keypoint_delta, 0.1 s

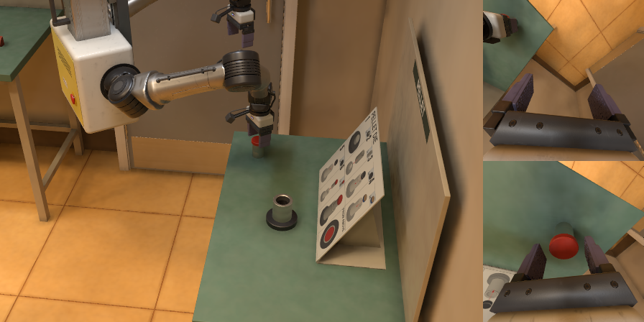R 69 1243 1783, 0 100 0, -46 0 89, 66. L 5 984 2000, 0 100 0, -46 0 89, 94. Camera 2168, 1 60 80, 100 -1 0

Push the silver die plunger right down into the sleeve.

R500516500500500500500500500 L500500500
